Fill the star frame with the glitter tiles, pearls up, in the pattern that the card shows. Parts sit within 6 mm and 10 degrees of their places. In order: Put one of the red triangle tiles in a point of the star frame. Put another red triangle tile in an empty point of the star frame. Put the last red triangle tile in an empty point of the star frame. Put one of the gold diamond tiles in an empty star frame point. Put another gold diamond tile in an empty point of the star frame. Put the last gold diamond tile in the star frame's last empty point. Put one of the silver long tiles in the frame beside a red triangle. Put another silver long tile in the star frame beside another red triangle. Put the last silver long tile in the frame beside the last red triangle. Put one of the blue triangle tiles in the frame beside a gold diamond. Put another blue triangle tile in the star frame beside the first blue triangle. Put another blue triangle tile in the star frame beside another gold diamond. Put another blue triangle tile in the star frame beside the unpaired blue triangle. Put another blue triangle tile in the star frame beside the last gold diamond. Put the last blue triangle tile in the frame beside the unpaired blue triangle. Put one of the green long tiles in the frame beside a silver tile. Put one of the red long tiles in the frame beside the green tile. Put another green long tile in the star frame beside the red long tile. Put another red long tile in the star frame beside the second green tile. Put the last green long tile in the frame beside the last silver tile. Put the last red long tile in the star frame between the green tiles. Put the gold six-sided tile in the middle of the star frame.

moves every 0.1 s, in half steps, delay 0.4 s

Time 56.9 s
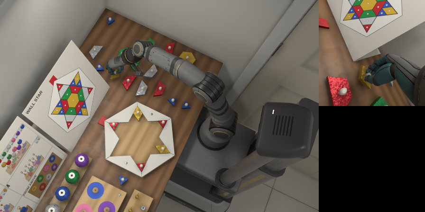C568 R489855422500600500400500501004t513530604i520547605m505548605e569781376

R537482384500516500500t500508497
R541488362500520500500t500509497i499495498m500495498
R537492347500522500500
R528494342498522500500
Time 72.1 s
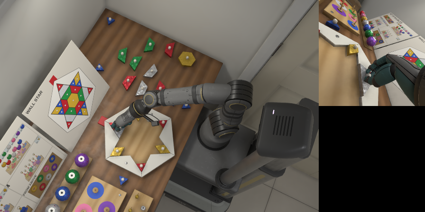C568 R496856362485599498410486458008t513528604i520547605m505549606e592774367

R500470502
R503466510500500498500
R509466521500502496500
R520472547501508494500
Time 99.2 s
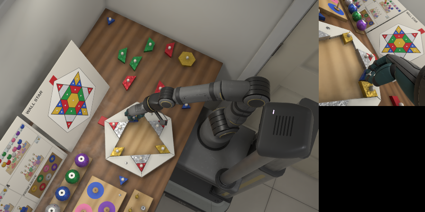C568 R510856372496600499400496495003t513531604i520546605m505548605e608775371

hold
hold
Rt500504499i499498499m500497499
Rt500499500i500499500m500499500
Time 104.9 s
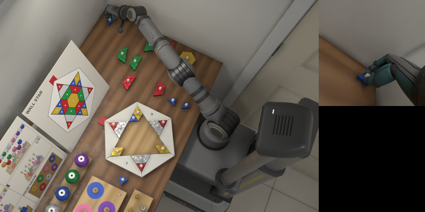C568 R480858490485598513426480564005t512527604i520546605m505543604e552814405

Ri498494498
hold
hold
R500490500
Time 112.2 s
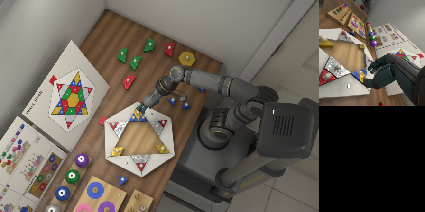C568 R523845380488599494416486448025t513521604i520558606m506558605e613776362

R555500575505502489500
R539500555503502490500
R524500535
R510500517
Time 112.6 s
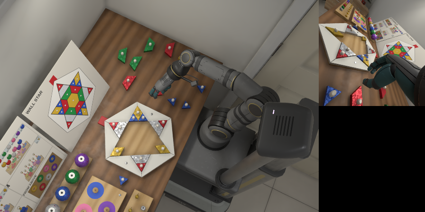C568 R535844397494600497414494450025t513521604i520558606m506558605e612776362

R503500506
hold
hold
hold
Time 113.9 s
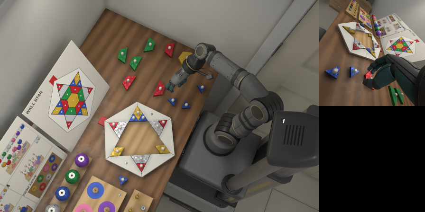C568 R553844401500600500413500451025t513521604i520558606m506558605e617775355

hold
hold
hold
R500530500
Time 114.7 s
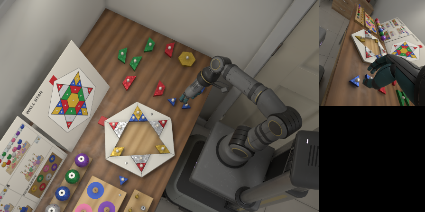C568 R564844390500600500413500451025t513521604i520558606m506558605e629775345

hold
hold
hold
R500512502t500505500i500494500m500494500
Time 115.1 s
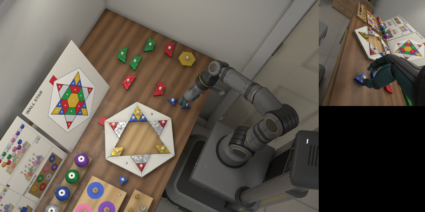C568 R565853390500600500413500451025t513521604i520558606m506558605e626775347

R500524504502500502500
R498528504i500493500m500494500
R498520502t500504500i500493500m500494500
R500510500t500504500i500494500m500494500
R500504500t500504500i500493499m500494499
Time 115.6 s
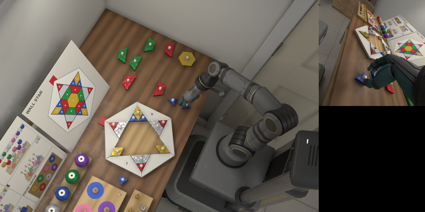C568 R565854390500600500413500451022t513522604i520557606m506557606e625775347

R500502502t500504500i500493499m500494499
Rt500503499i500498499m500498499
Rt500508497i499498498m499498498
Rt501512496i499496498m499496498
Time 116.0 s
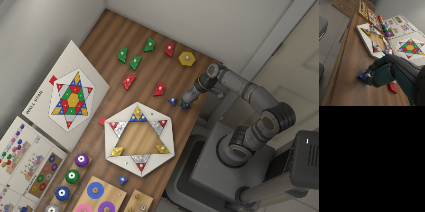C568 R564858390499600500413500451009t513527604i520548606m506549606e624774348

hold
Rm500495498
Ri498495498m500494497
hold
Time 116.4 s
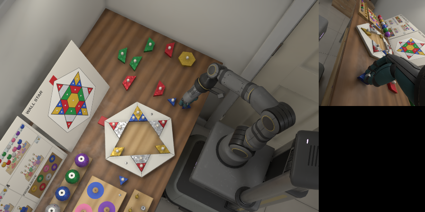C568 R564859390499600501413500451006t513528605i520545605m506547605e623774348

hold
R500490502
R500480502
R500466500
R498458500
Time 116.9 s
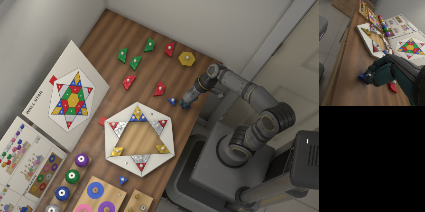C568 R564859390499600501413500451004t513529604i520545605m505547605e623774348

R493454493
R484454482
R469464458
R452474436498500500500
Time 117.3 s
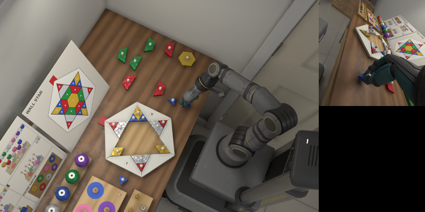C568 R565855390499600501413500451004t513529604i520545605m505547605e625775347

R434486411
R423492394498500502500
R418498383498500504500
R418502383
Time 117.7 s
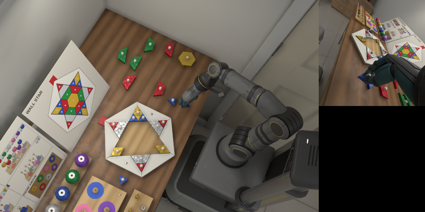C568 R561847385499600501413500451004t513529604i520545605m505547605e630775344

R427508394496502503500
R437510409
R455510438
R470506462
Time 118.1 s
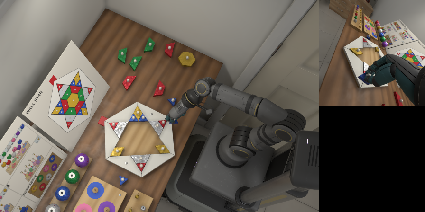C568 R547846366499600500413499451004t513529604i520545605m505547605e633776343

R486504482
hold
hold
hold
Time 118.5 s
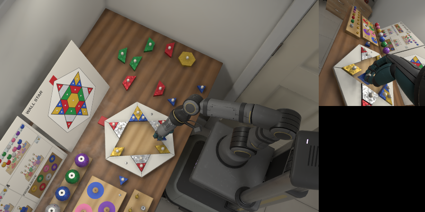C568 R537847350498600499412498452004t513529604i520545605m505547605e630775343

hold
hold
R500500504
hold
hold
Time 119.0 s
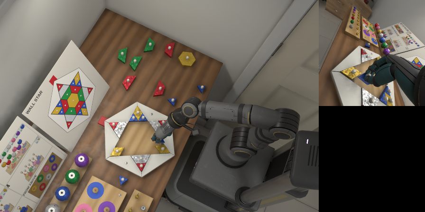C568 R536848348498600498412497452004t513529604i520545605m505547605e629775344

hold
R500508502500496502500
R500516502501494506500
R500524502501494506500
R500526502
R500528500
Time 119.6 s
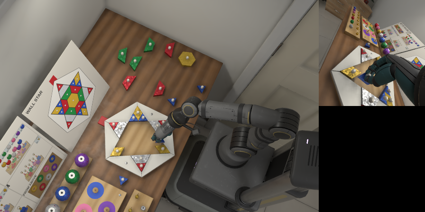C568 R535848349497600498412497452004t513529604i520545605m505547605e629775344

R500524502
R500518502
R502514500
R502510498
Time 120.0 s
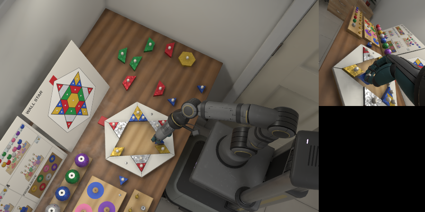C568 R536852349495600499414495449004t513529604i520545605m505547605e628775345

R506508497
R506506499
hold
hold
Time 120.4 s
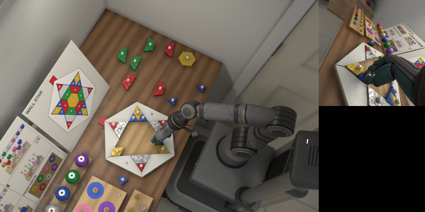C568 R536855349494600499414495449004t513529604i520545605m505547605e626775345

hold
Rt500505499i500498500m500497499
Rt500501500i500499500m500499500
R500500500t500499500i500501500m500501500
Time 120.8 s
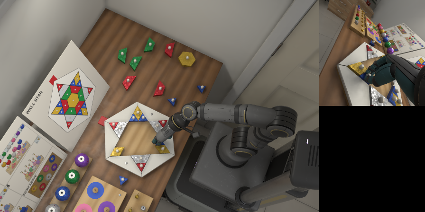C568 R537856348494600499414495449004t513529604i520545605m505547605e627775345

Rt500498500i499502500m500502500
Rt500498500m500502500
R500498502t500497500i500503500m500503500
R500494502t500492500i500510499m500510499
R500488502t500494500m500508500
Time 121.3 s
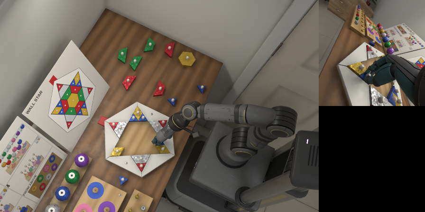C568 R537856348494600499414495449006t513528604i520546606m506548606e627775345

R500478502m500506500
R500470502
R505466511500502500500
R511466522500506498500
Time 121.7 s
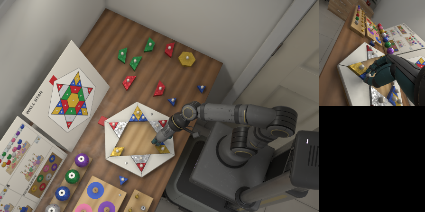C568 R537856348495600499414495449014t513525604i520550605m506552605e627775345

R525472545500512498500
R540480569498518498500
R557488596498526498500
R569492613500530496500
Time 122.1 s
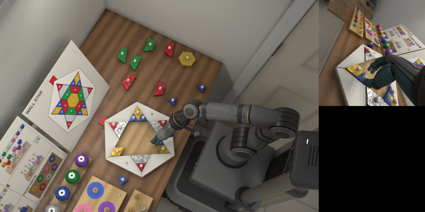C568 R537851349494600499414495449025t513521604i520557605m506558605e629775344

R577494622500534496500
R583496623501534494500
R587502624501536494500
R590508622501536494500
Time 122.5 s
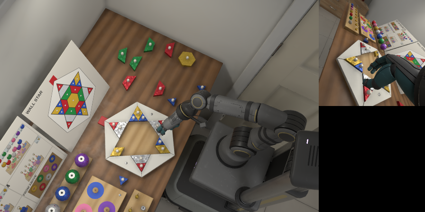C568 R544847360495600499409495459025t513521604i520557605m506558605e635777342

R592516618500536496500
R591522612500534496500
R584526601502530496500
R572528586503526494500
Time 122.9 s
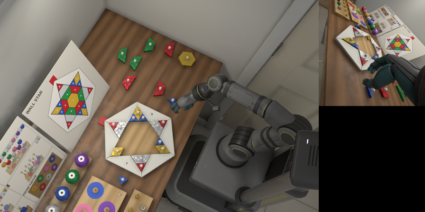C568 R558846382497600499402497479025t513521604i520557605m506558605e638778339

R551526561500518496500
R532522538500512496500
R514512518
R505504509
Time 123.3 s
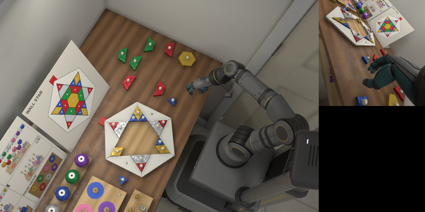C568 R575850403498600499400498501025t513521604i520557605m506558605e634777340

hold
R500500502
hold
hold
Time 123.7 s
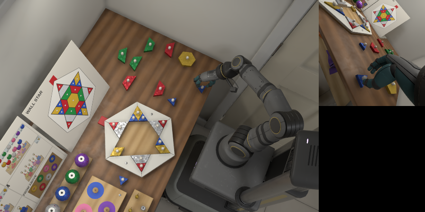C568 R582854411500600500400500509025t513521604i520557605m506558605e630775344

hold
R498500500
R496500500
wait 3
R500512502500500502500t500503500i500499501m500497500
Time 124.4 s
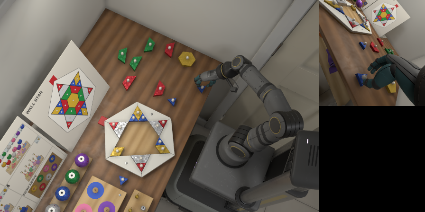C568 R582854411501600500400501510025t513521604i520557605m506558605e630775344

R500524502t500506500i500497501m500494500
R500526502i500496500
R500520500t500505500i500494500m500494500
R500512500t500504500i500494500m500494500
Rt500504500i500495500m500494500
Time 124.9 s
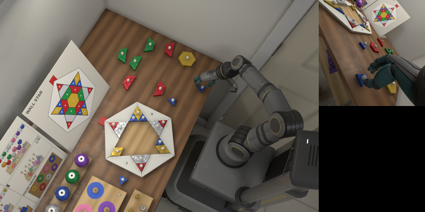C568 R582854411500600500400500510024t513521604i520557605m506558605e630775344

Rt500504500i500494500m500494500
Rt499500500i500494500m500499500
Ri500494500m500500499
Rt500505499i500498499m500496498
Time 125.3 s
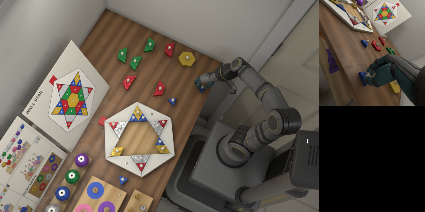C568 R582859411500600500400500510011t513527604i520552606m506550606e628775346

Rt501510497i499498498m499494498
Rt501511497i499497498
hold
Rt501509497i499497498
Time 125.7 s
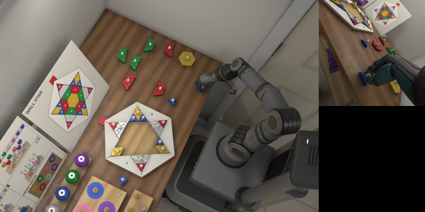C568 R582859411500600500400500510007t513527605i520546606m506548606e628775346

hold
R500498502
R500492502
R500482502
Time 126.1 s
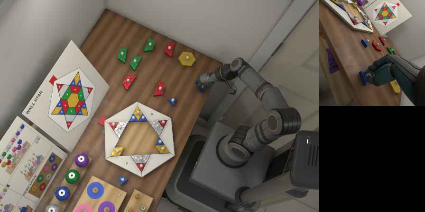C568 R582859411500600500400500510004t513529605i520546606m505547606e628775346

R498468500
R498456500
R493452493500498500500t499507498
R486454484500492500500
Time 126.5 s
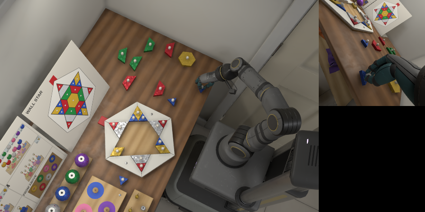C568 R582858411500600500400500510004t514530604i520547605m505547606e628775346

R470464462500480500500e513504479
R453474440500468500500
R436484415500456500500
R424490400498448500500
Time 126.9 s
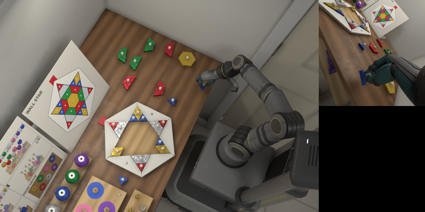C568 R582851411500600500400500509004t514530604i520547605m505547606e631776343

R417494391498444500500t499509497i499495498m500494497
R413496386498442500500t499510497
R414498384500442502500t500511496
R414498384500442502500
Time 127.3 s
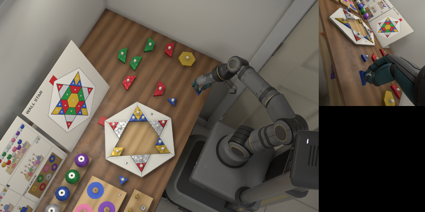C568 R575846401500600501400500492004t513530604i520547605m505547606e634777339

R414500384498442502500
R414504384498440500500m500493497
R413506386498442502500
R415508389498444502500
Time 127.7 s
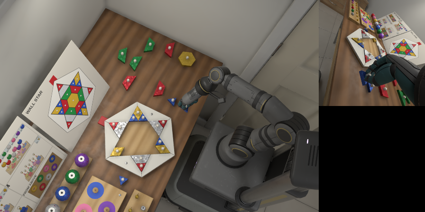C568 R559845380501600501410501457004t513530604i520546605m505546606e635777341

R424510400498450502500
R436510415500456502500
R455510442500470502500
R472508464498482502500
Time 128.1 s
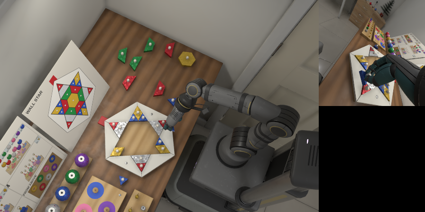C568 R544845359501600501432501427004t513530604i520546605m506547606e626775346

R486504484498492502500
hold
hold
hold
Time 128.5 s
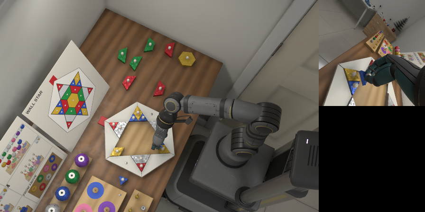C568 R532847342500600501455501411004t513530604i520546605m506547606e613774348

hold
hold
hold
R502500502
hold
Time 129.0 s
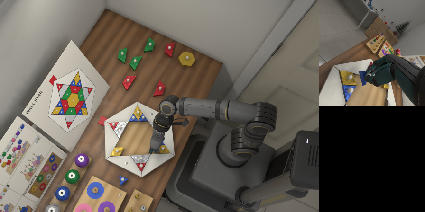C568 R530847340499600500458500409004t513530604i520546605m506547606e610774348

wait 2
R502508500501494510500
R504518500500492518500
R504524500500492516500
R502526500499496508500
R500526502
R500524502
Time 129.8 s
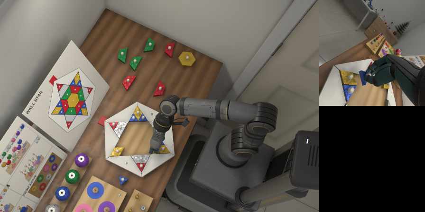C568 R531848340498600500459499409004t513530604i520546605m506547606e611774348

R502520502
R502514500
R506510499
R508508497
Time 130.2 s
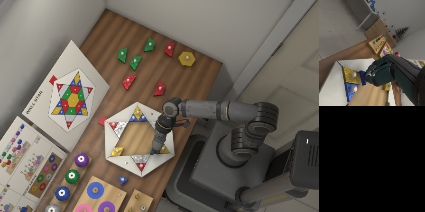C568 R531853340491600500462496407004t513530604i520546605m506547606e611774348

R508506499
hold
R502500500
hold
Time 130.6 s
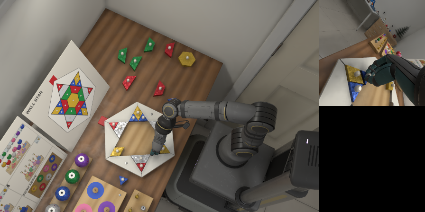C568 R531856340491600500462496407004t513530604i520546605m506547606e610774348

hold
Rt499510497m499492496
hold
Rt499508498i499496499m499494497
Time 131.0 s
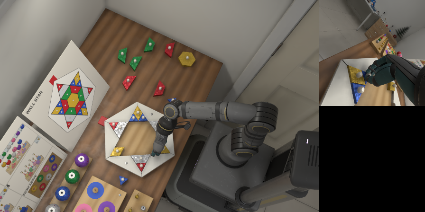C568 R532857340491600500462496407004t513530604i520546605m506547606e611774348

Rt500503499i500499500m500498499
Rt500500499i500501500m501501500
Rt500499500i500502500m501502500
Rt500498500i500502500m500502500
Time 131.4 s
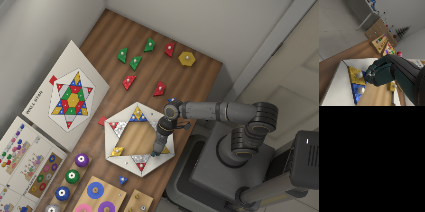C568 R533857339491600500462496407004t513530604i520546605m505546606e611774348

Rt500498500i500502500m500502500
R500498502t500494500i500506500m500507500
R500494502t500492500i500509500m500511499
R500486502t500495500m500508499
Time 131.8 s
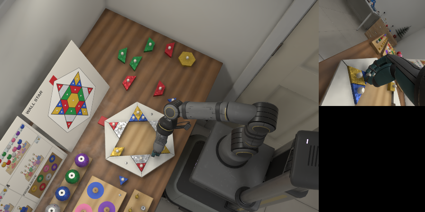C568 R533857339491600500462496407008t513528604i520548605m506549606e611774348

R500478502
R500470500m499500500
R495466495
R485464488m500499500
R465470471500496498500
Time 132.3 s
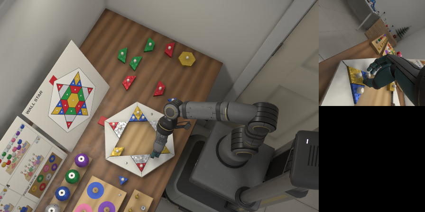C568 R533856339491600500462496407023t513521604i520556605m506558605e612774348

R447480455499494496500
R427492439499492494500
R414500427499492494500
R407510420501492494500
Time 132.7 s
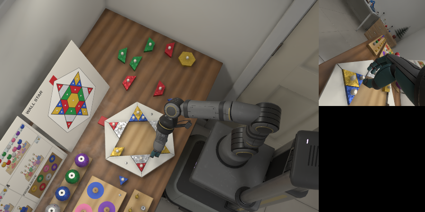C568 R532850339490600500462496407024t513521604i520558605m505558605e613774348

R407516418501492494500
R417522425501492494500
R429526437500492496500
R449524457
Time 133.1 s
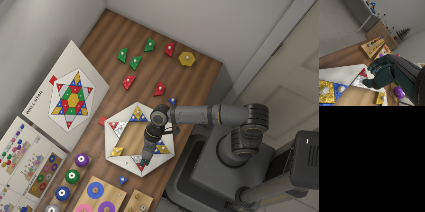C568 R520847328494600499467498406024t513521604i520558605m506558605e602776347

R469520474498498500500
R485512490
hold
hold
